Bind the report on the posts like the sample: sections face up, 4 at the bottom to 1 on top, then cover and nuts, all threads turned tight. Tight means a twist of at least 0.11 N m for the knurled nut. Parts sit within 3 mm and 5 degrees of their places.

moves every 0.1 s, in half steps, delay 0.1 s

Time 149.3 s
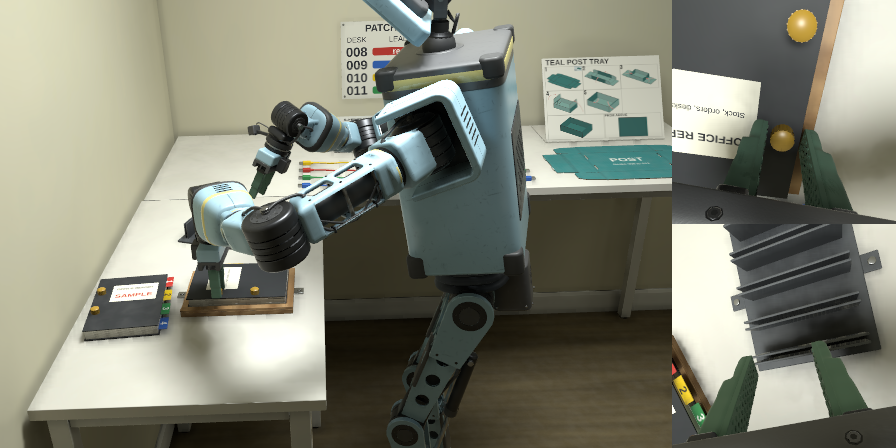C526 R443679675456590496533521592045e518660726 L429699587499600497504497400027e469633523

L500500500500392500500
L500500500500392500500
L500500500500392500500
L500500500499392502500
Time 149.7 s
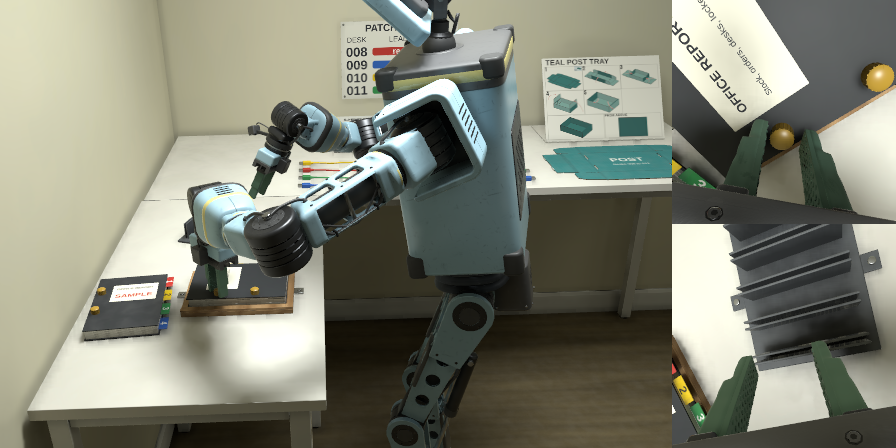C526 R443679675456590496533521592045e518660726 L429699587499600498575499433027e470636523

L501500498499392502500
L500500500500392500500
L500500500500390500500
L500500500500392500500
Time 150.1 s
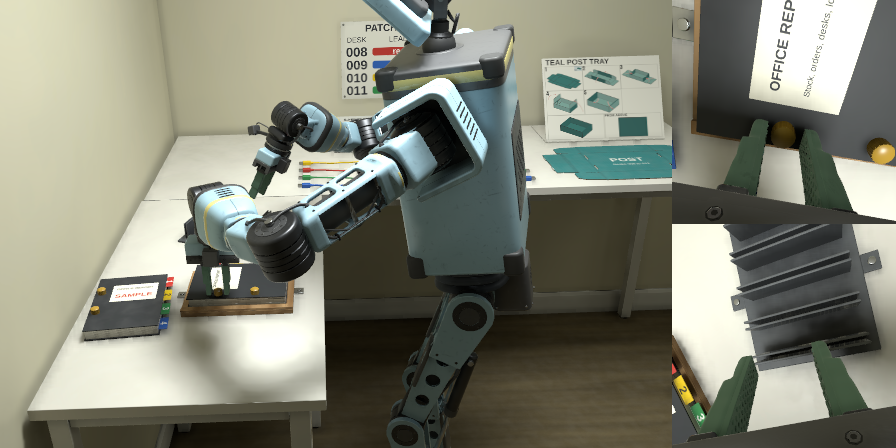C526 R443679675456590496533521592045e518660726 L429699587499600498600501508027e471638523

L500500500499392502500
L500500500499392502500
L500500500500392500500
L498500499500390500500
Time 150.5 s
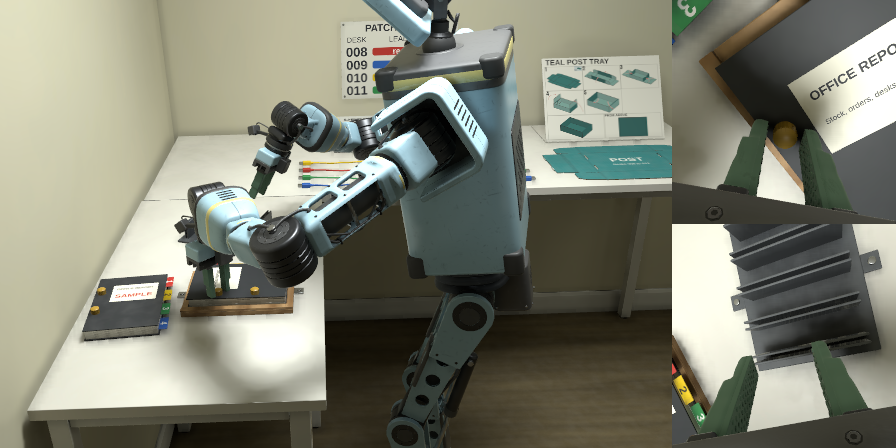C526 R443679675456590496533521592045e518660726 L429699587499600497564503577027e472641524

L500500500500390500500
L500500500499392502500
L500500500499392502500
L500500500500392500500
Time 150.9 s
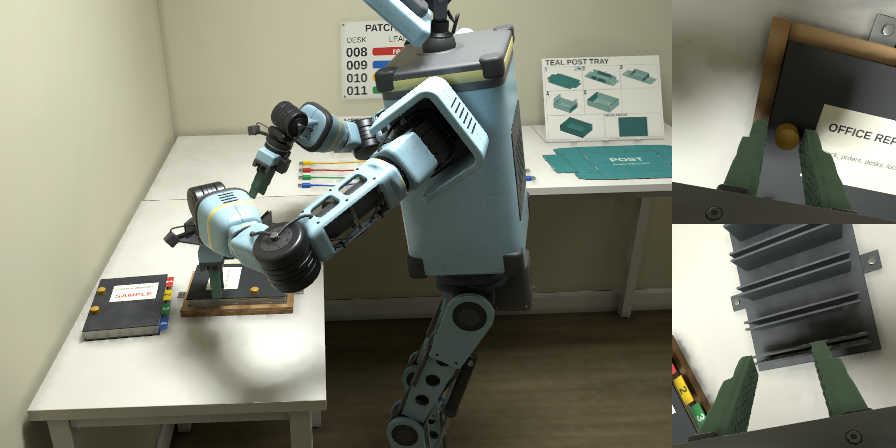C526 R443679675456590496533521592045e518660726 L429699587499600497489503599027e473644524

L501500498500390500500
L498500499499392502500e506510502
L500502500500392500500
L500500500500400500473
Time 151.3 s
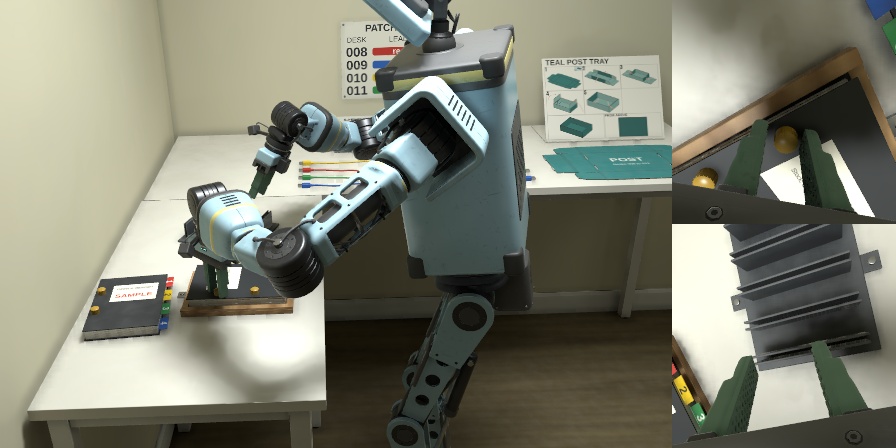C526 R443679675456590496533521592045e518660726 L429699587499600497421501561027e475647525

L500502500500436500500
L500498500500486500500
L500500500500542500500
L500500500500586500500
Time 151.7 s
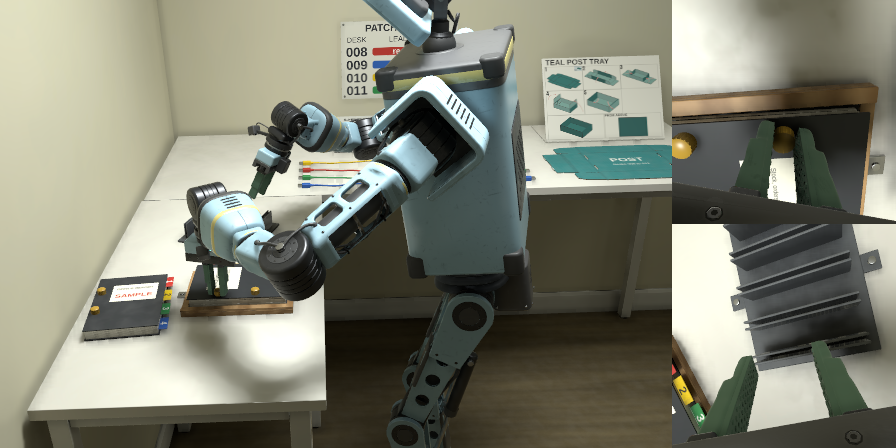C526 R443679675456590496533521592045e518660726 L429699587499600497405500532017e475649526

L500500500500606500500
L502500501500608500500
L503500499500608500500
L503500499500610500500
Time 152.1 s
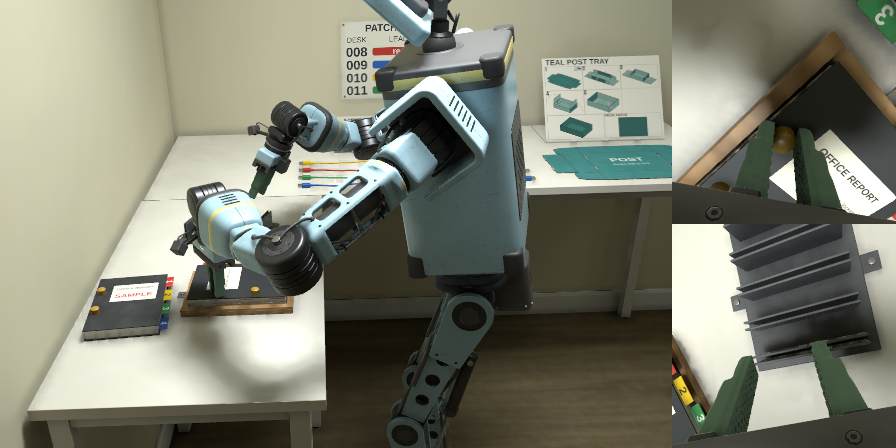C526 R443679675456590496533521592045e518660726 L428699587499600498454501589017e474646525

L503498499498610499500
L503498497499608497500
L503498497499608497500
L503498497498608499500
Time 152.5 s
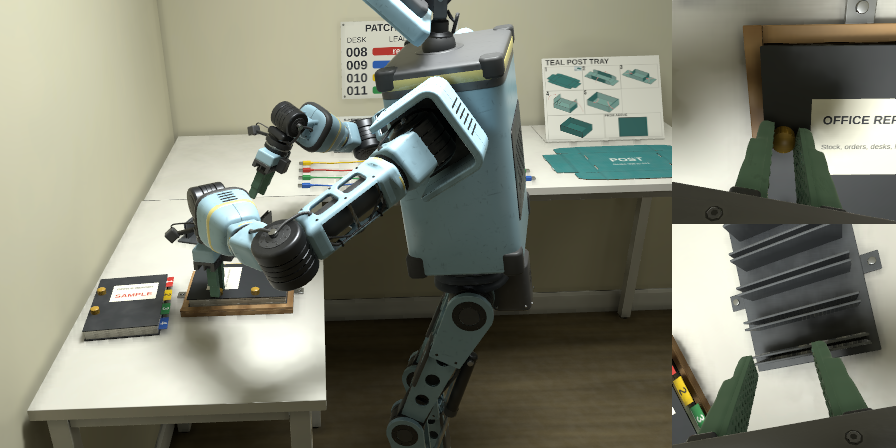C526 R443679675456590496534521592045e518660726 L428699587499600498532502595017e473643524

L504498495500608500500
L502498494498608499500
L502498494498608499500
L502498494498608499500
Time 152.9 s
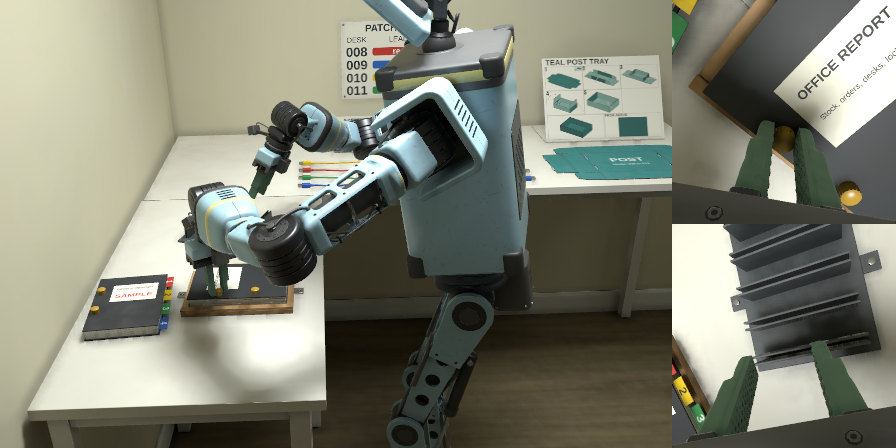C526 R443679675456590496533521592045e518660726 L429699588499600498591502542017e472640524

L500498494498608499500
L500498494498608499500
L499498493498608499500e493480497
L499498493498608499500
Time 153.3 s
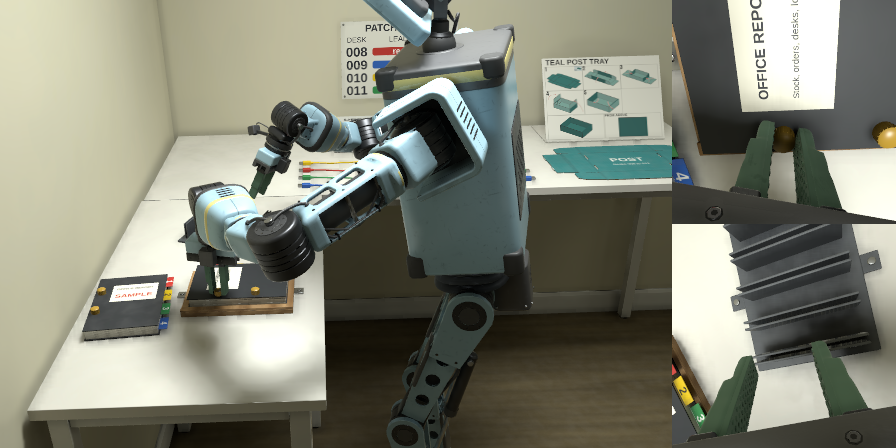C526 R443679675456590496533521592045e518660726 L429699588499600498593500464017e471638523

L498498495498608499500
L498498495497608501500
L498498495499606502500
L497498497500608500500
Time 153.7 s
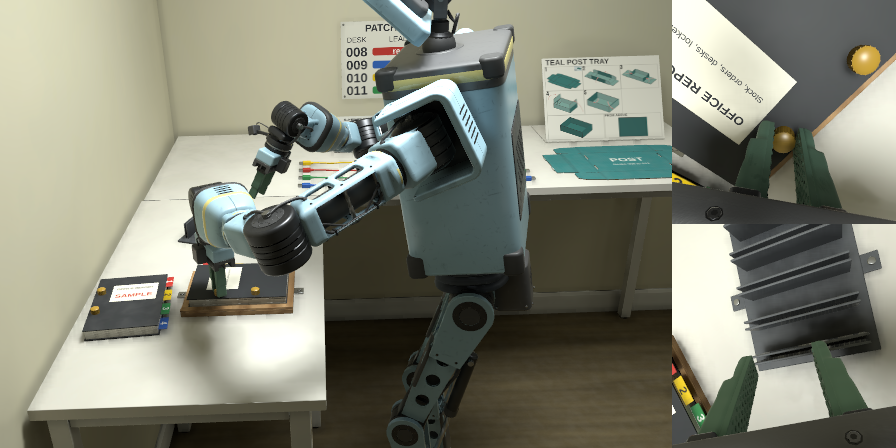C526 R443679675456590496533521592045e518660726 L429699587499600498539498408017e470635523

L497498497500608500500
L496498498499610502500
L496498498499608502500
L496498498500602500500
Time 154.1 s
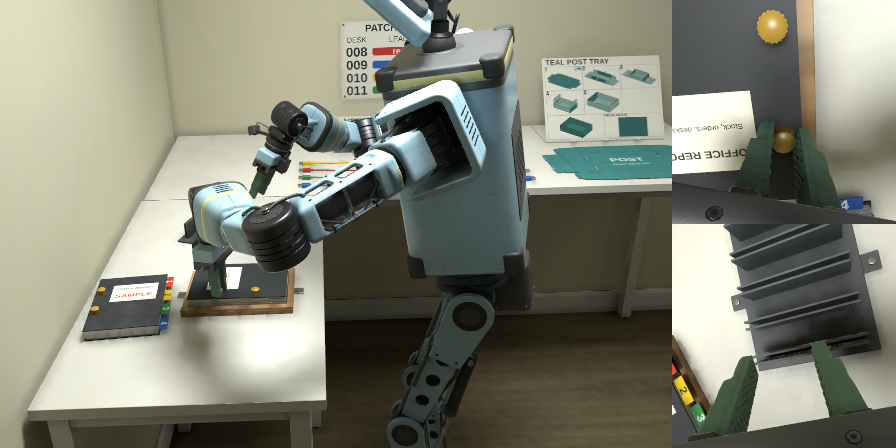C526 R443679675456590496533521592045e518660726 L429699587499600498461498408017e469633523

L498498499500564500500
hold
hold
hold
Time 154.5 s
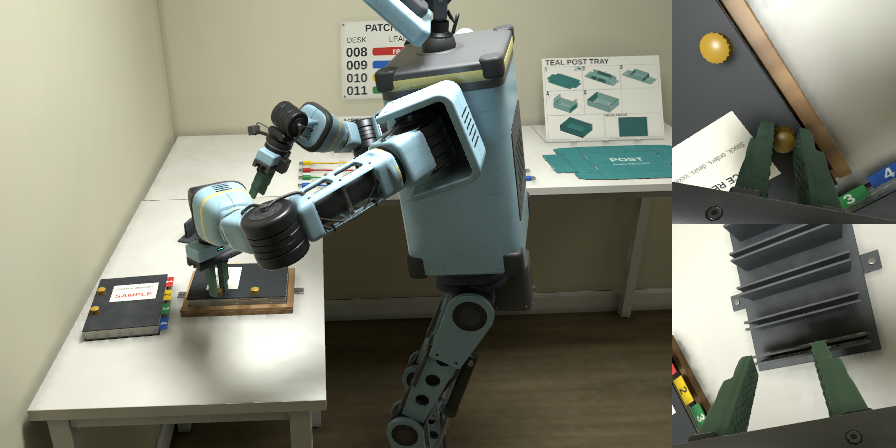C526 R443679675456590496533521592045e518660726 L429699587499600498429498429017e469632523

L497498501499456502510
L497498501499410502500
L500500500500392500500
L503502499500392500500e503504499
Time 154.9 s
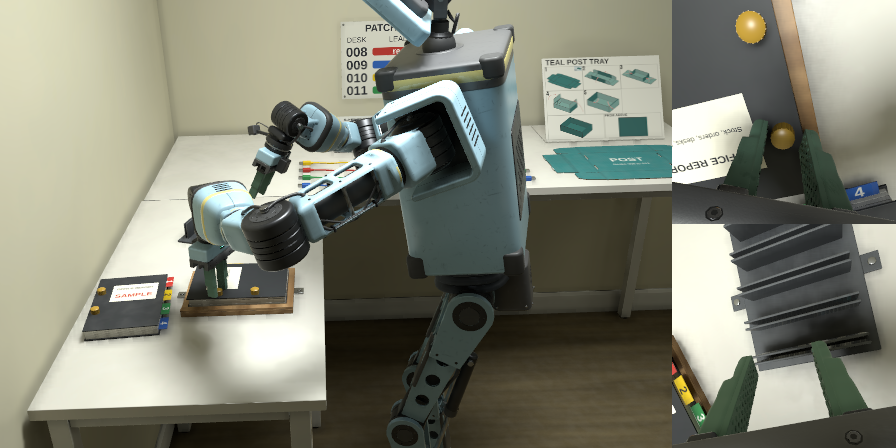C526 R443679675456590496533521592045e518660726 L429699587499600497464497407027e469633523

L500500500500392500500
L500500500500392500500
L500502500500392500500
L500500500499390502500
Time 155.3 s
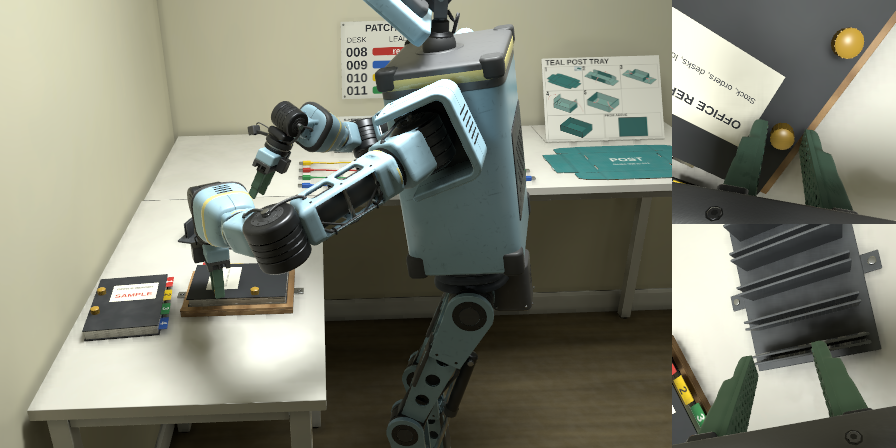C526 R443679675456590496533521592045e518660726 L429699587499600497543498410027e470634523

L500500500499392502500
L500500500500392500500
L500500500500392500500
L500500500502390501500
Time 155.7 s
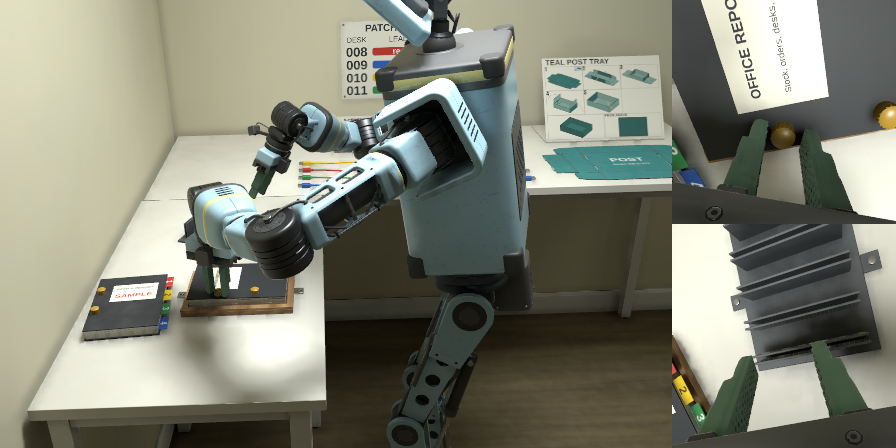C526 R443679675456590496533521592045e518660726 L429699587499600497595500468027e471637523

L500500500502390501500
L501500498499392502500
L500500500497392501500
L500500500500392500500
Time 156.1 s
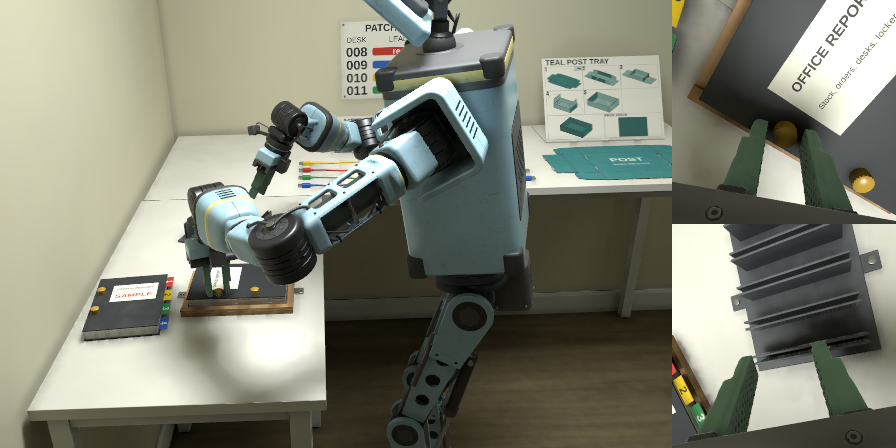C526 R443679675456590496533521592045e518660726 L429699587499600497589502546027e472639523

L500500500500392500500
L500500500500390500500
L500500500500390500500
L500500500500392500500
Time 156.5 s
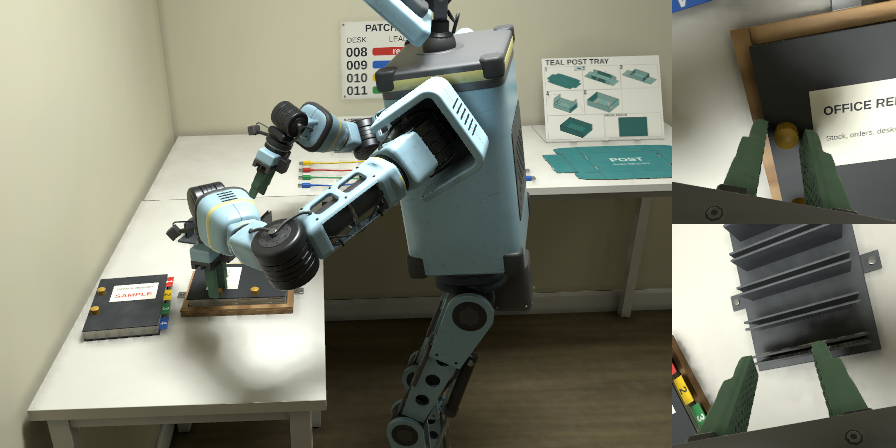C526 R443679675456590496533521592045e518660726 L429699587499600498528502596027e473642524

L500500500499392502500
L498500499499392502500e504508502
L500500500500392500500
L500500500500392500500
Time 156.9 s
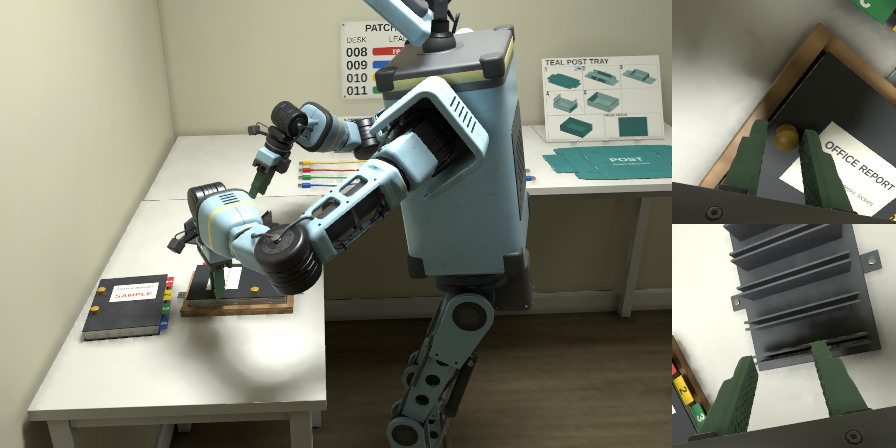C526 R443679675456590496533521592045e518660726 L429699587499600498450502587027e474645525

L500502500500392500500
L500500500500398500473
L500498500500436500500
L500500500500486500500
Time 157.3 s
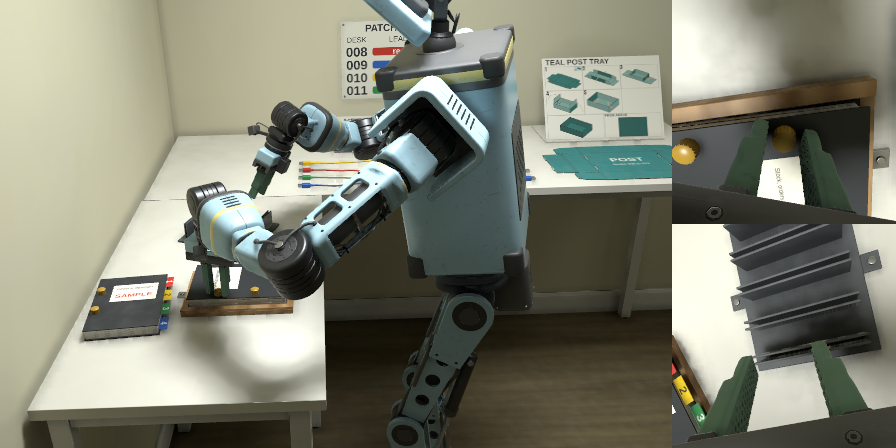C526 R443679675456590496533521592045e518660726 L429699587499600498404500530020e475649526

L500500500500542500500
L500500500500584500500
L500500500500602500500
L501500498500606500500
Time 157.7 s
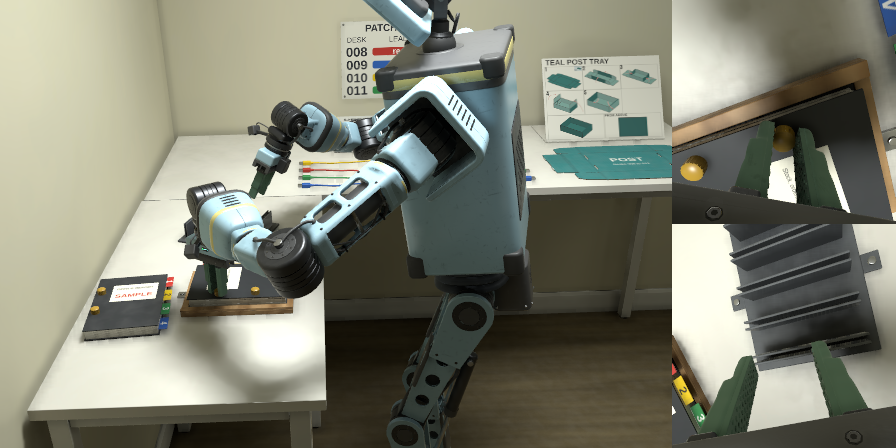C526 R443679675456590496533521592045e518660726 L429699587499600498422501563017e475648525

L503500499500606500500
L503500499500606500500
L503500499498606499500
L503500497498604499500
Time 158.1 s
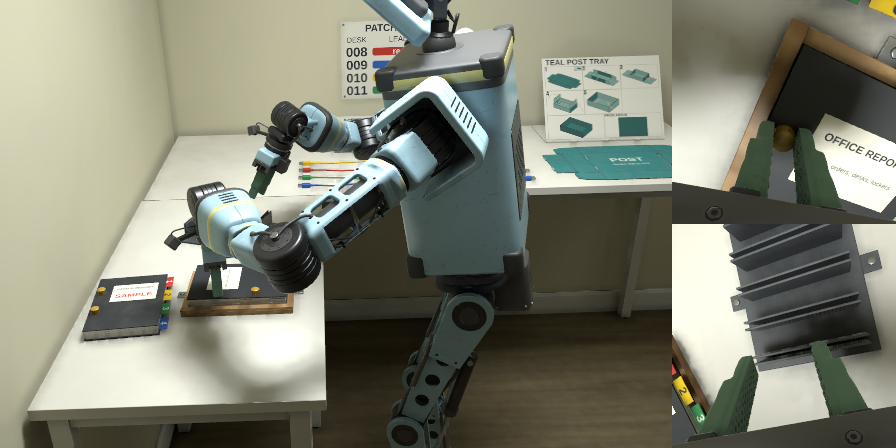C526 R443679675456590496534521592045e518660726 L429699587499600498490502599017e473644524

L503500497498604499500
L503500497498606499500
L502500496499606497500
L502500494499606497500
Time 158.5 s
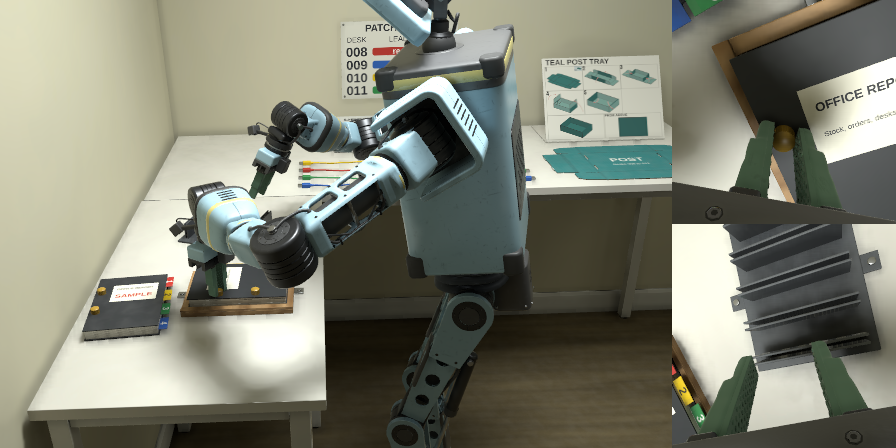C526 R443679675456590496533521592045e518660726 L429699588498600498562503578017e472641524

L502500494498606499500
L502500494498602499500
L500500494498582499500
L500500494498564499500
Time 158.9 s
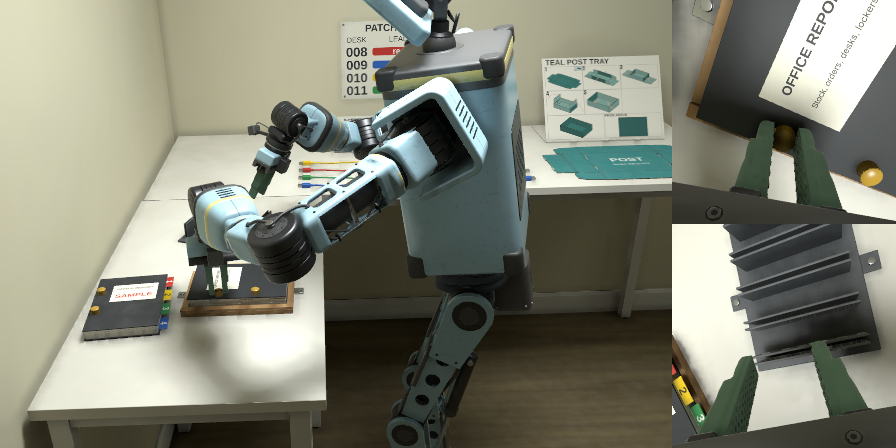C526 R443679675456590496533521592045e518660726 L429699588499600498599501514017e471639523

L500500494498556499500
L500500494498554499500
L499500493498552499500
L499500493498552499500
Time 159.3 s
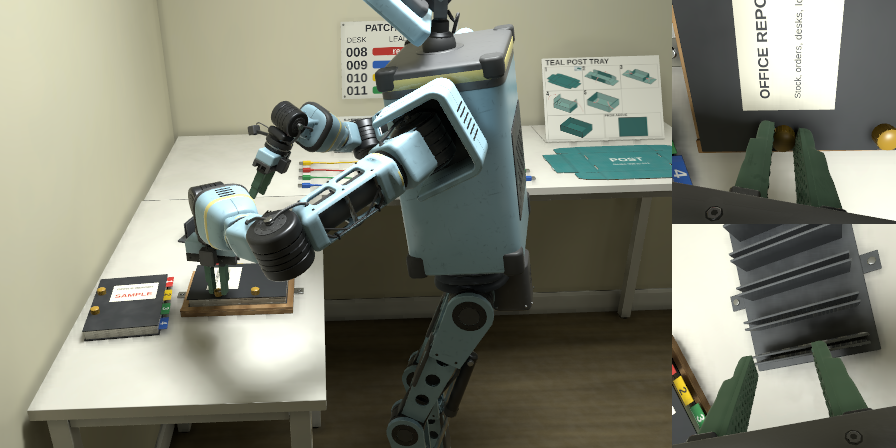C526 R443679675456590496533521592045e518660726 L429699588499600498596500472017e471638523

L498500495500552500500e497486497
L498500495500552500500
L498500495497554501500
L498500495497554501500
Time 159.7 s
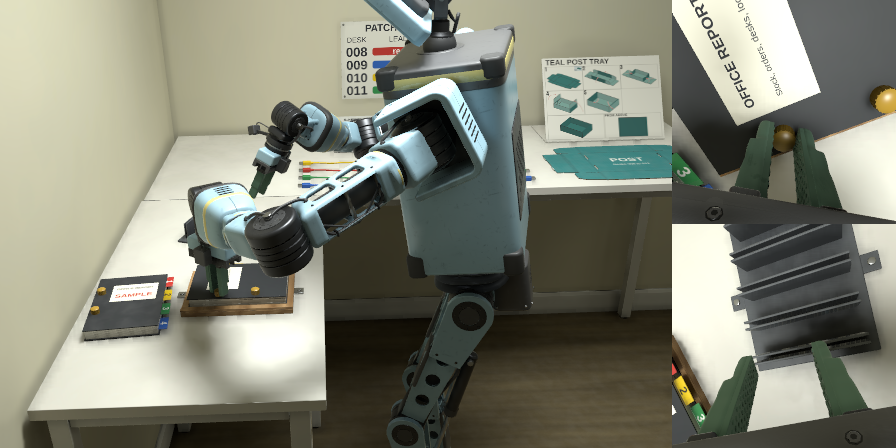C526 R443679675456590496533521592045e518660726 L429699587499600498578499437018e471636523

L499500497500552500500
L501500498500552500500
L501500498500554500500
L501500498498554499500
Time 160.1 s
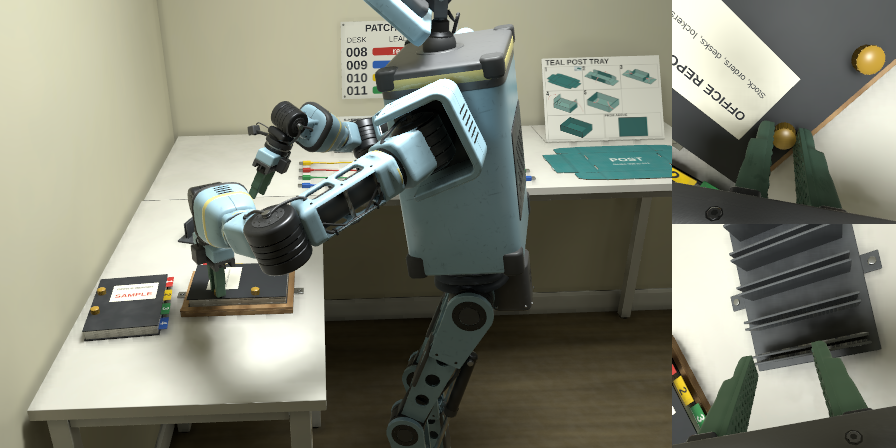C526 R443679675456590496533521592045e518660726 L429699587499600498548499412017e470635523

L501500498498554499500
L503500499500556500500
L503500499500556500500
L501500498498550499500
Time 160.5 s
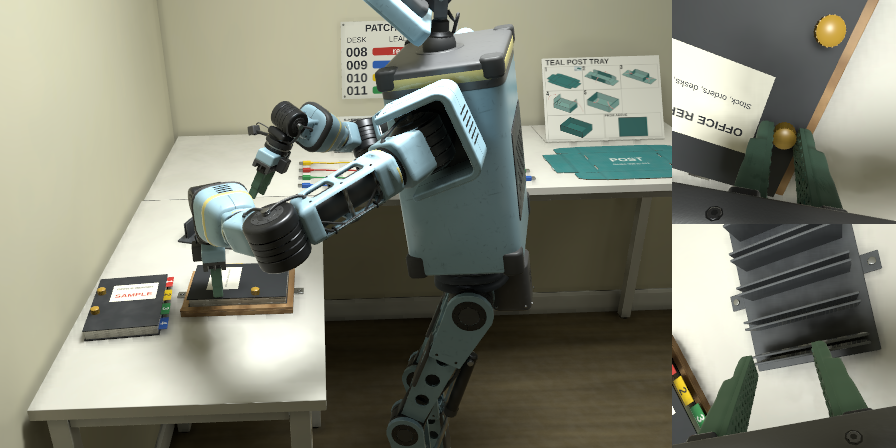C526 R443679675456590496533521592045e518660726 L429699587499600498510498400018e470634523

L501500498498532499500
hold
hold
L501500498500522500500
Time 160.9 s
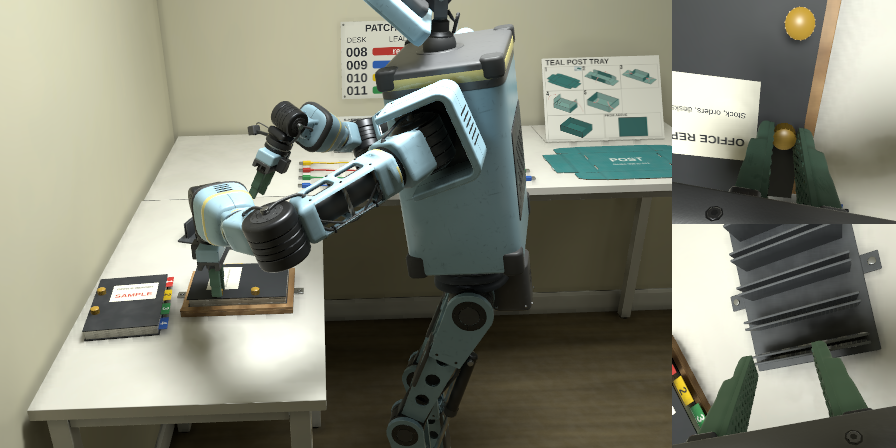C526 R443679675456590496533521592045e518660726 L429699587499600497490497400017e470633523

L501500498500542500500
L501500498500552500500
L499500497500550500500
L499500497498532499500
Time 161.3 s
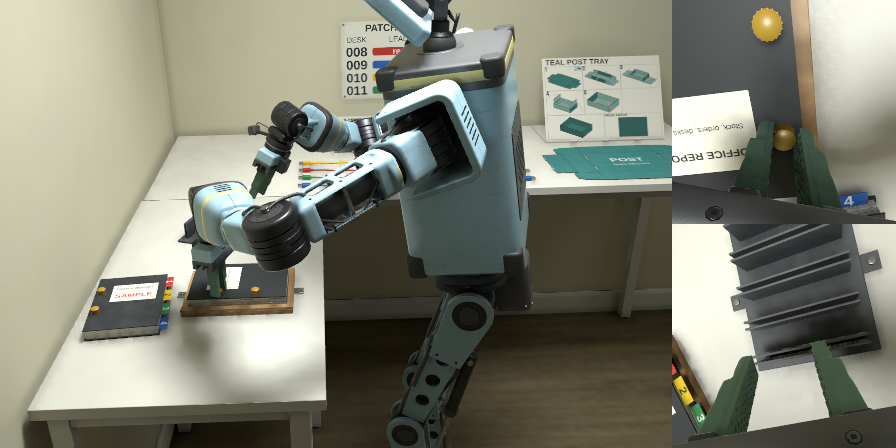C526 R443679675456590496533521592045e518660726 L429699587499600498462498408018e470633523

L499500497498512499516
hold
L500500500
hold
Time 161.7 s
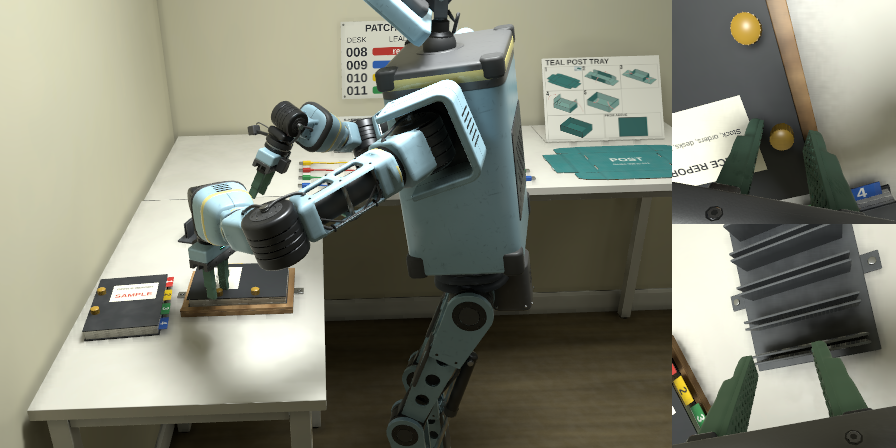C526 R443679675456590496533521592045e518660726 L429699587499600497453497412034e469632523

hold
hold
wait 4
L500502500
hold
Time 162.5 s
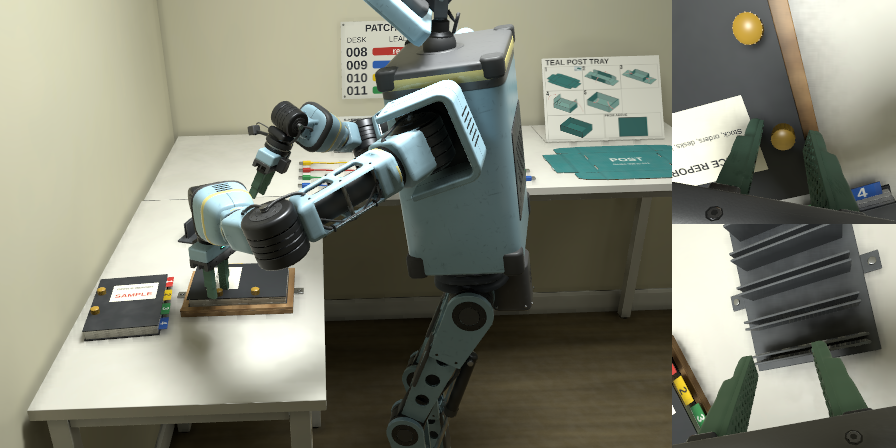C526 R443679675456590496533521592045e518660726 L429699587499600497453497412034e469632523

hold
hold
L500490500
L500478500500498500505
L504462500502496501500
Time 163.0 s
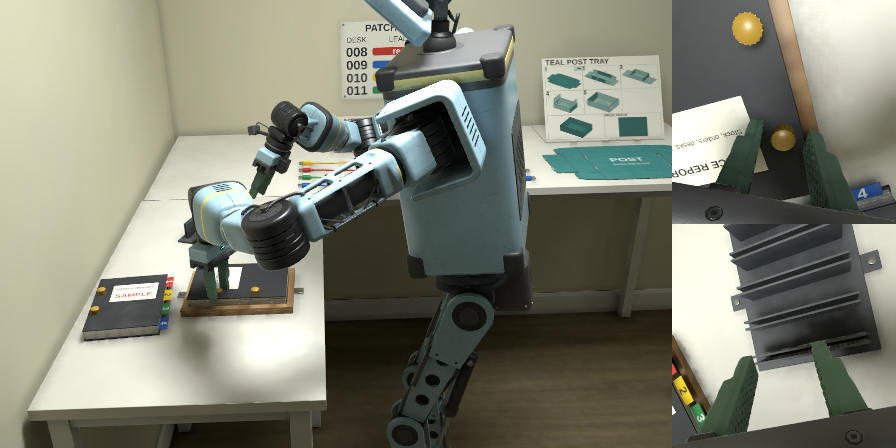C526 R443679675456590496533521592045e518660726 L429699587499600497453497412034e469632523

L509448499501494503505
L513440499499486502500
L520442499499478502500
L527458498500472500500
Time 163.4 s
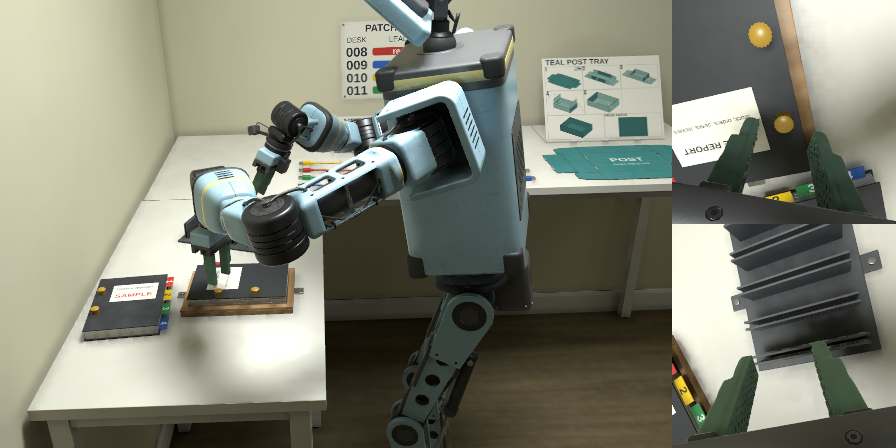C526 R443679675456590496533521592045e518660726 L431688587498600498459497409041e470628521

L531472498500466500504
L530486499502464501500
L529496499502462501500
L529506499501462498500
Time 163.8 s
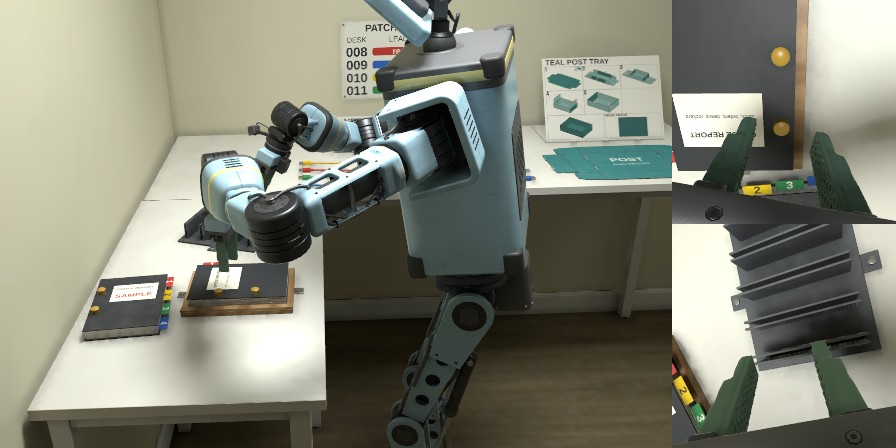C526 R443679675456590496533521592045e518660726 L437681587497600498482497402045e471626517

L529510499501462498500
L528516501503462499500e506500490
L527522502503464497500
L525530502502464496500
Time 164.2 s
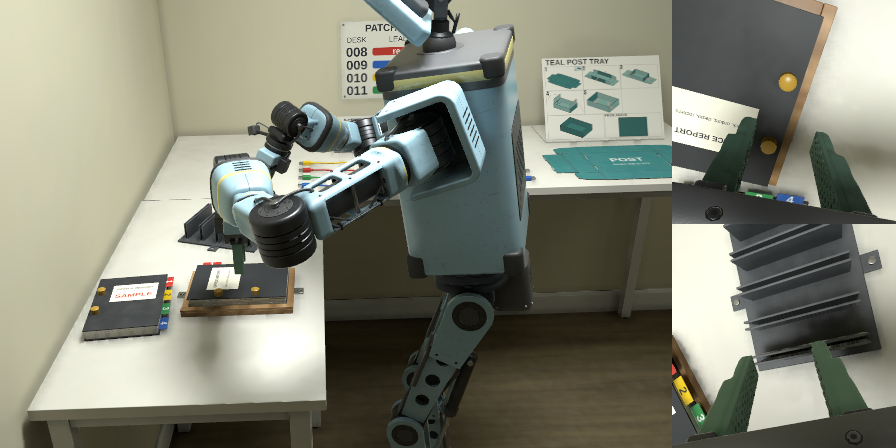C526 R443679675456590496533521592045e518660726 L443684586497600499510499401045e473627515

L523532503501466498500
L520536504501470498500
L514534503501478498500
L508528501501486498500
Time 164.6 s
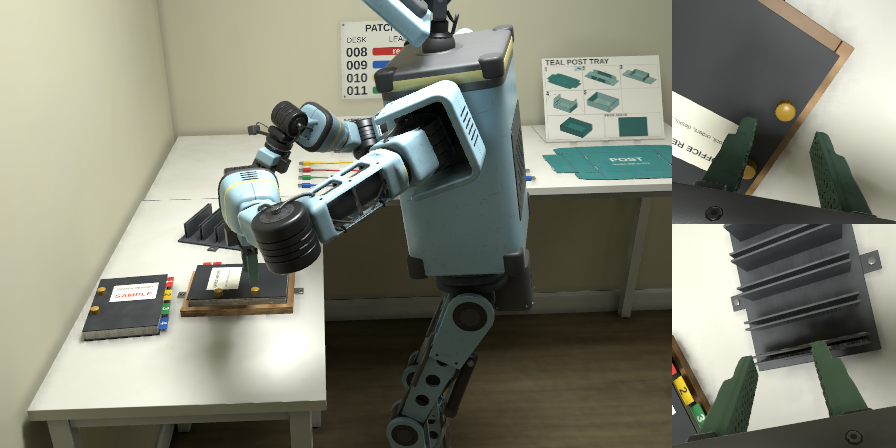C526 R443679675456590496533521592045e518660726 L448690587499600499534500406045e474630515

L504520500501492498500
L502510501
hold
hold
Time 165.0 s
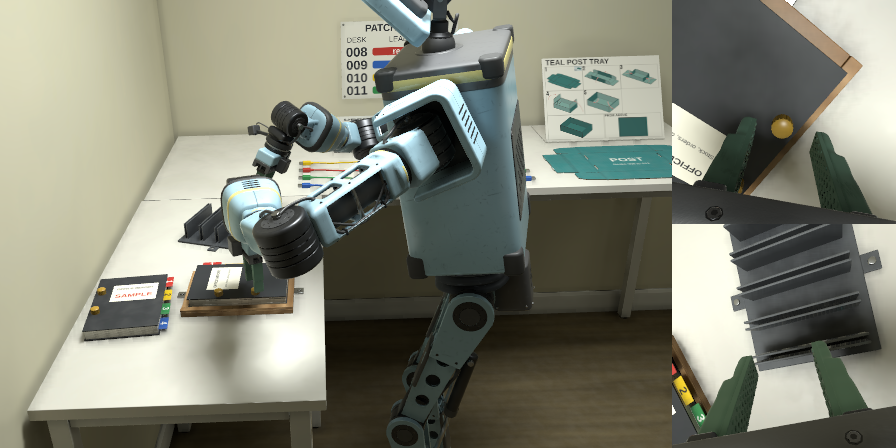C526 R443679675456590496533521592045e518660726 L449695587500600500541500409045e475632515

hold
L500504500500500500491
L500508500500500500485
L500514500
L499518502
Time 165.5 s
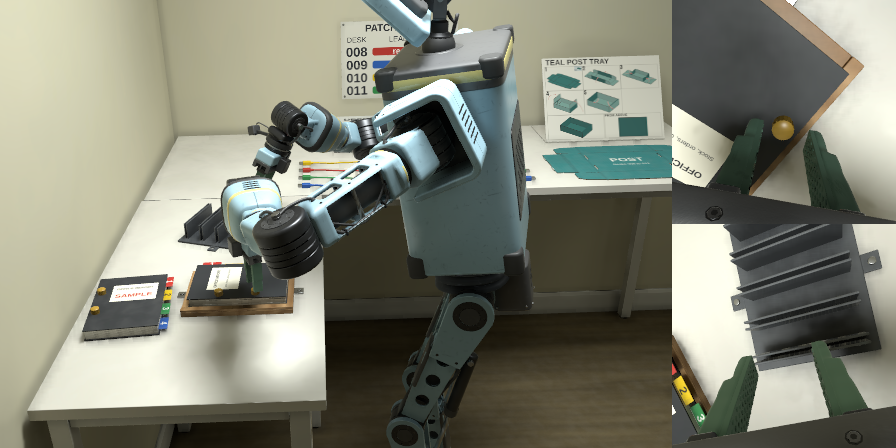C526 R443679675456590496533521592045e518660726 L449696587500600500541500409030e475632515

L499518502
L500512500
hold
hold
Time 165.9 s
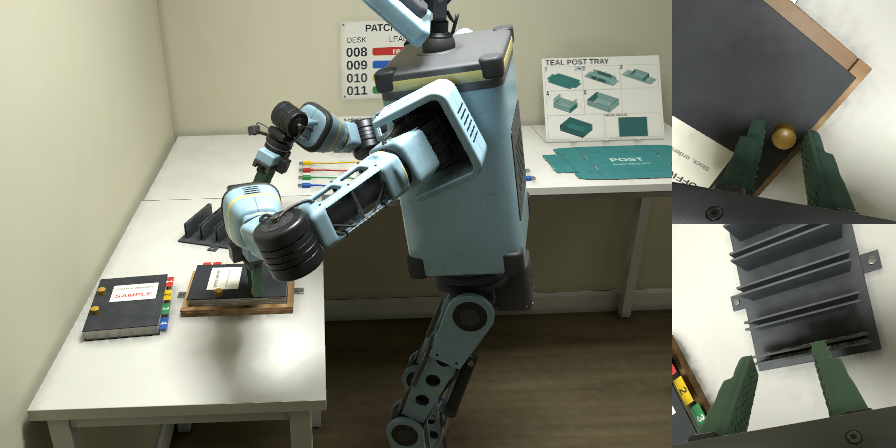C526 R443679675456590496533521592045e518661726 L449699588500600500541500409030e475634515

L500500500500500500470
hold
hold
hold
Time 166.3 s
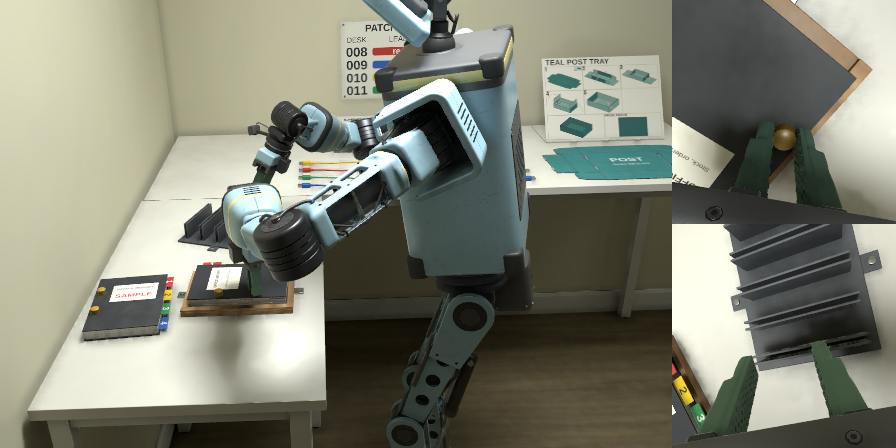C526 R443679675456590496533521592045e518660726 L449699588500600500541500409017e475634515

L500500500500508500500
L500500500502544501500
L500500500501584503500
L500500500501604503500
